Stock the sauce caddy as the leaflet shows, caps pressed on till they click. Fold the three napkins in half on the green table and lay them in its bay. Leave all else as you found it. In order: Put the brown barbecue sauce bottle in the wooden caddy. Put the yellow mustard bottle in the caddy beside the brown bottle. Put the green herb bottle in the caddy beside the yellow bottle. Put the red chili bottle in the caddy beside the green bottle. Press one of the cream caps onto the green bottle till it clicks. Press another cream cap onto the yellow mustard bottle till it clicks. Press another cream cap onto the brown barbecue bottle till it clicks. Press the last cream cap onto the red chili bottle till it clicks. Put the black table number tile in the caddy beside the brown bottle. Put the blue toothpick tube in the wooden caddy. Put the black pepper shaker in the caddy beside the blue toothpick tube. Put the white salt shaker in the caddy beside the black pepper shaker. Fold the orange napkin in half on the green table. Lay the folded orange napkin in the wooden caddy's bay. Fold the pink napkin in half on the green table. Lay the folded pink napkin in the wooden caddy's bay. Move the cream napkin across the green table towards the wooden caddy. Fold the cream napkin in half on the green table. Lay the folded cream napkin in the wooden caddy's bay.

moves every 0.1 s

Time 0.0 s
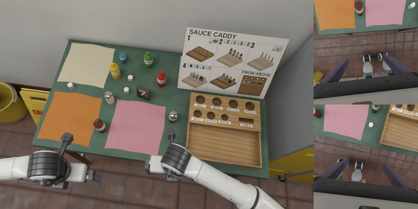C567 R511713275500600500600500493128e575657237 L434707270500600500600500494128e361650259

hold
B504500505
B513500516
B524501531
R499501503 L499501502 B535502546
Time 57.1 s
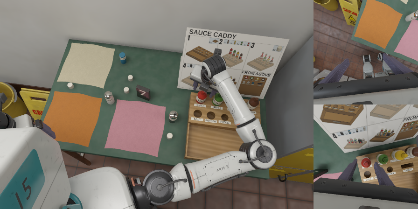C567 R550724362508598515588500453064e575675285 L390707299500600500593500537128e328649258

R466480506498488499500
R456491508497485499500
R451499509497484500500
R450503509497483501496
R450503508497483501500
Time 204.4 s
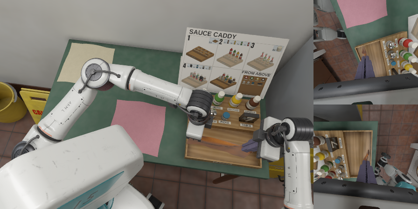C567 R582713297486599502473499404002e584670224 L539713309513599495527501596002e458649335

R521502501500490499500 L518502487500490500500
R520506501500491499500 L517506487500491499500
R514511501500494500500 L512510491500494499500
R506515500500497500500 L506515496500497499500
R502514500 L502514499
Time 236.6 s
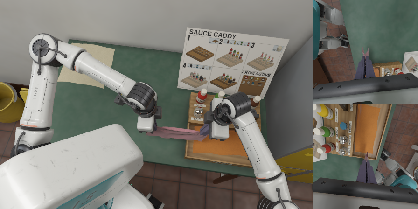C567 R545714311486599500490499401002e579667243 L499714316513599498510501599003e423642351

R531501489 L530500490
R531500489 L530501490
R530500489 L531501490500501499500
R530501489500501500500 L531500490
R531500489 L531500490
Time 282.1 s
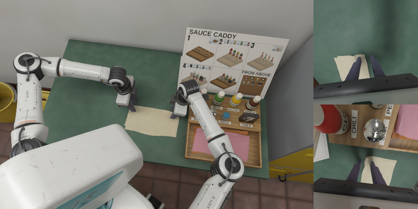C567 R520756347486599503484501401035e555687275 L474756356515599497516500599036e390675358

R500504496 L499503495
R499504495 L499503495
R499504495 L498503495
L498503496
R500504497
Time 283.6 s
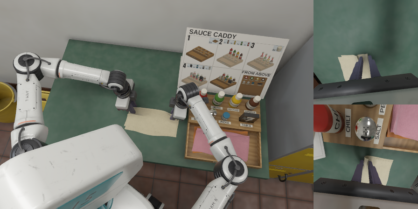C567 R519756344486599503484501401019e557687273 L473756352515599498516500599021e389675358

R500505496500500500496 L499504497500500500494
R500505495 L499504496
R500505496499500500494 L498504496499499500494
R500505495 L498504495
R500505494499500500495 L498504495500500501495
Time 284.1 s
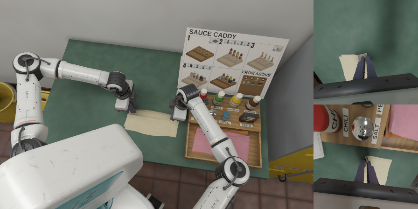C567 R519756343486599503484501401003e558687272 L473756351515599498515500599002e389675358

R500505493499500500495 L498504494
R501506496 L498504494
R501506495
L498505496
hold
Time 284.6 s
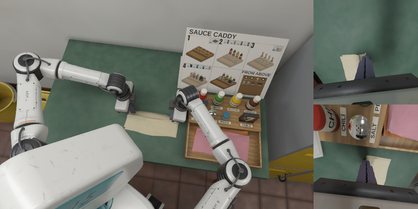C567 R518756342486599504484502401002e559687271 L473756350515599499515499599002e389675358

hold
R501501495 L497500495
R501496493 L497495493498501501500
R501490493498501499500 L498488495
R500485494 L499484495500501501500
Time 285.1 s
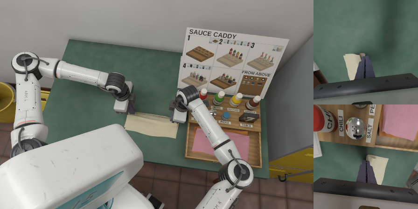C567 R519753339486599502484500401002e560686270 L472752348515599497516501599002e389674357

R500483494499501500500 L499483494500501501500
R500482493499501500500 L499483493500501501500
R499482492 L498483492499501501500
R499483490 L499482491
R499482488 L498482489
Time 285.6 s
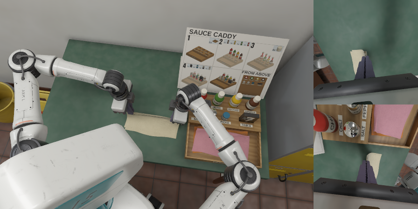C567 R518743334487599501483499402002e563681268 L472742343514599496518501598002e388670357

R499482487499501500500 L498482486
R500481487 L499481486
R500482486 L499482486
R500482485 L499482486
R500481486 L499482485e504487499
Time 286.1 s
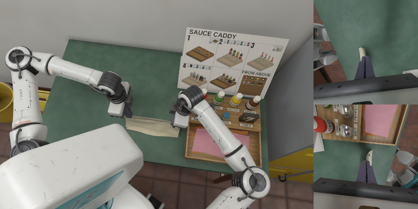C567 R518732327487599501482499402002e567677264 L471732335514599496518501598002e389666357

R502480486500499500500 L502480485
R506479486500498500500 L505480485
R511479488499498500500 L510480485500498500500
R515480489499497500500 L513481486500497500500
R519480491500497500500 L516481486500497501500
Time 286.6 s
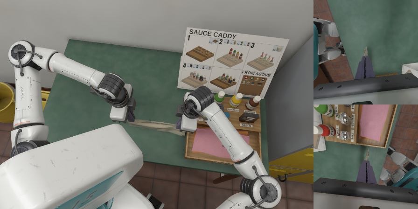C567 R523720320486599501486499401002e571671258 L476721327514599497515501599002e396658357

R521481490499497500500 L518482485500497501500
R524485490499497500500 L521484486500497500500
R527489490500498500500 L524488487
R530494489 L527493488500499500500
R531498489 L529497489
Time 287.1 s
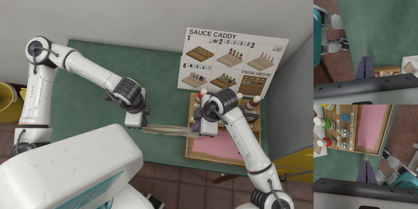C567 R537714314486599500489499401002e576669250 L490714319513599498511501599002e412652356

R532500489e509497481 L530500490e531493494
R532500490e508491479 L530501490
R531500490e507492480 L530501490
R532500489 L530501490500501500500
R532501489500501499500 L531501490
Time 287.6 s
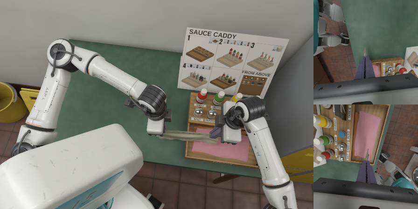C567 R554714308486599500489499401002e581667239 L507713314513599497511501599002e430649352

R531501489 L531502490
R531500489 L530502491
R531500490 L530501491500501499500
R531500490 L531501490
R531500489499501499500 L531501490
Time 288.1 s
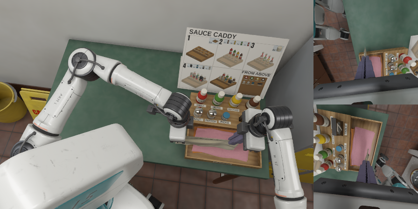C567 R572714302486599500488499401002e583668231 L524714308513599497512501599002e447650345

R531500489 L531501491
R531500489 L531501491
R530500489 L530501490500501500500
R530500490500501500500 L530502490
R527503490 L528504491
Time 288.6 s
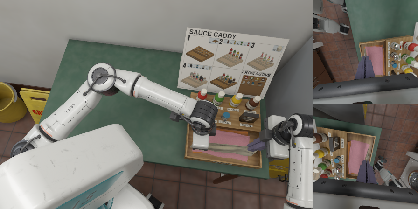C567 R588714297486599500487498401002e584668226 L541714302513599496513502599002e462652333

R522507490 L523508492
R513512493500500499500 L514512494
R505514495 L505515496
R501512497 L501514498
R499509498 L500510499
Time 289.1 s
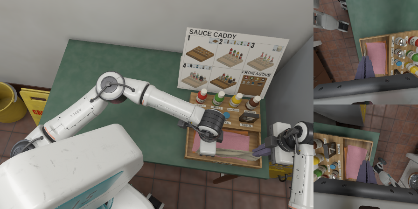C567 R593720293486599500487498401002e585671223 L546720299513599497513501599002e467655328

R500505499
hold
L500500500
hold
hold
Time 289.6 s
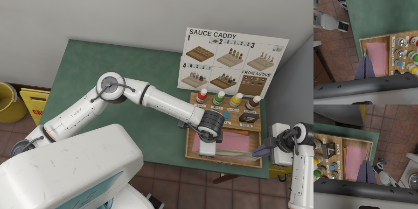C567 R593721293486599500487498401002e585671222 L546721299513599497513501599002e467656329

hold
hold
hold
hold
hold
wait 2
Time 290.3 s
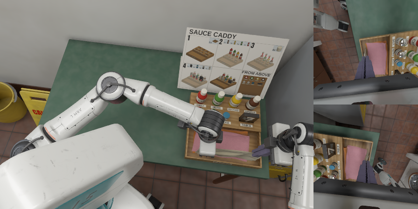C567 R593721293486599500487498401002e585671222 L546721299513599497513501599002e467656329

R500505500 L499505501
R500510500 L499510501500501500500
R500512501 L500512503
R501512503500501500500 L501513504
R501512507 L501512507
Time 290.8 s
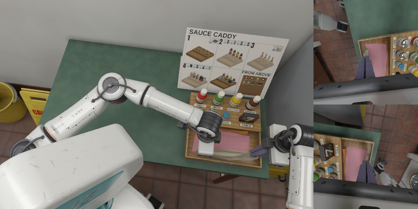C567 R593726294486599500486498401002e585673222 L546727300513599497514501599002e467658330

R501511510 L501510510
R502510511 L501509512
R502509512 L502509512
R502509511 L502510511
R501510511 L501511511
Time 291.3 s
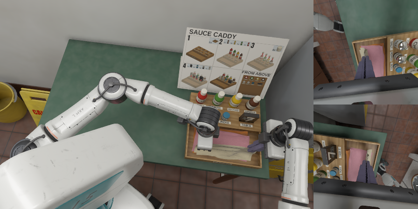C567 R594732300486599500486498401002e584675228 L547732307513599497514502599002e467662331

R502511511 L501511511
R502511511 L502510511
R502511510 L502511510
R501511510 L501511510
R501511510 L501511510
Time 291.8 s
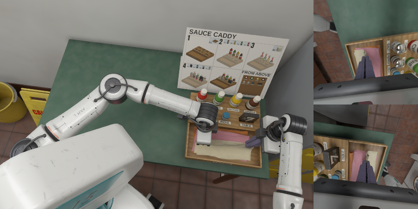C567 R595738306486599500486498401002e583677234 L548738313513599497514502599002e466666333

R501511510 L501512510
R502512509 L502512510
R502512510 L502511510
R502511510 L501511509
R501510509 L501511509
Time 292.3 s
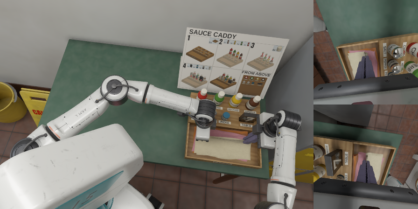C567 R596745312486599500486498401002e581680240 L549745318513599497514502599002e466670333

R501509508 L501509508
R501507506 L501507506
R501504503
hold
L500500500
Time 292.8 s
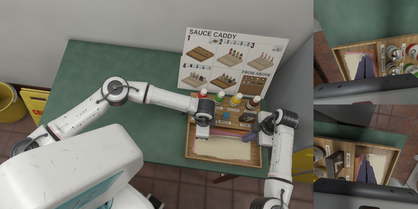C567 R596747314486599500486498401002e579681243 L549747320513599497514501599002e466672334

hold
hold
R500499503 L500500502
R500499505 L501500505
R501500506 L501500506
R501500505 L501500505
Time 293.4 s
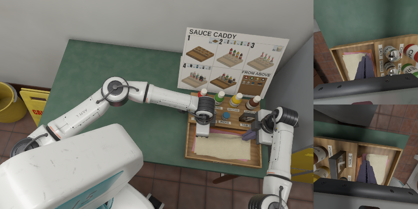C567 R596747316486599500486498401002e578681245 L549748322513599497514502599002e466672334

R501500504 L500500504
R501500504500500500516 L500499503500500500516
R500500503 L500499503
R500499502500500499520 L500499503500500500520
R500496502 L500497502
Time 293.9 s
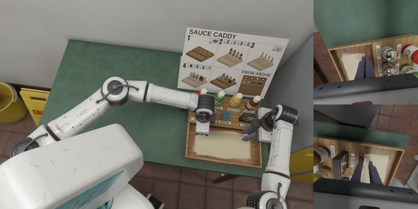C567 R596747318487599500486498401022e577681248 L549747324513599496514502599010e466672334

R500494502500500500506 L501494501500500500526
R500492500 L500491501
R500489500 L500489500
R500486500 L500487500
R500485500500500500506 L500486500500500500506
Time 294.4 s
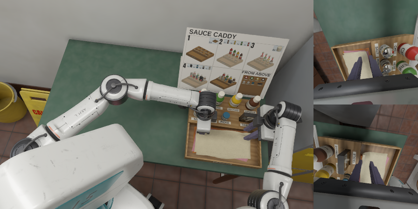C567 R596741318487599500486498401034e577678248 L549741324513599496514502599034e466669334

R500487500 L500486500
R500489500 L500489500
R500494500 L500494500
hold
hold
hold
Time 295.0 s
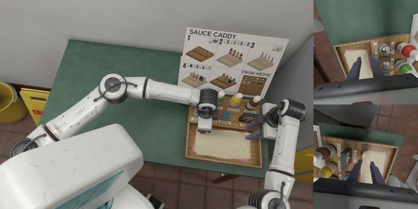C567 R596737318487599500486498401034e577676248 L549737324513599497514502599034e466667334

R500496498 L499495497
R500491495 L498488494
R499486493 L496482492
R499483492 L494479489500500500504
R499481490 L491476489
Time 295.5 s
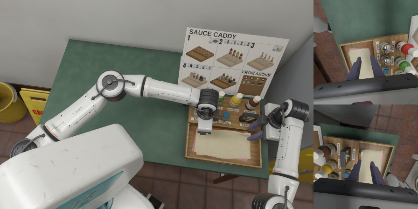C567 R596731315487599500486498401034e579674245 L548730320514599497514501599034e464663334

R499480488500500500509e505488488 L486476489500500500517
R498479484 L477478490
R496481480500500501525 L468482492500500500516
R494483476 L462486494
R494483473500500500520 L459488496499500501516
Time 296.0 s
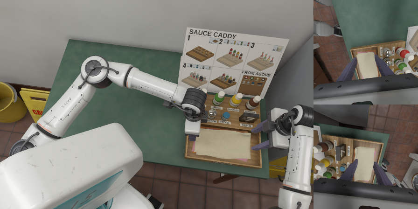C567 R595720305487599501486499401059e582669234 L534719316514599497514500599067e453654342

R493485470 L458489496
R492487468499500501519 L457489496500500501516
R492487467 L457489496
R492487468500500501516 L458489497499500501515e466491510
R492488471e500497472 L459490497
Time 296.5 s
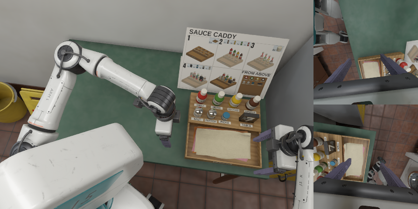C567 R590713288487599501486499401114e585669217 L510712313515599497514501599114e434648351

R493490473499500500510e499495476 L460490497499500502510
R495491478e499499481 L466491497
R496494483499500501504 L473493497500501501504
R497496488 L481495498
R498497492 L488497500
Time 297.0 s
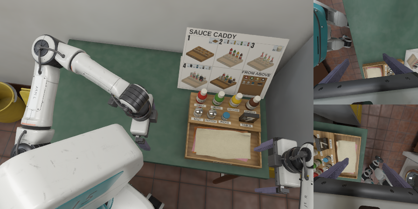C567 R588708276487599501486499401128e584668207 L493708312514599497515501599128e420646353

R499498496 L494499500
hold
hold
hold
hold
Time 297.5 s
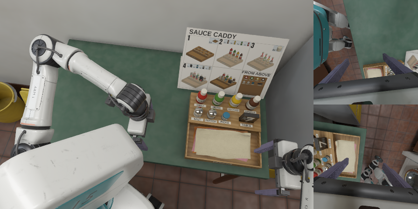C567 R587708275486599500486498401128e584668206 L492708312513599497515501599128e419646353

hold
hold
hold
hold
hold
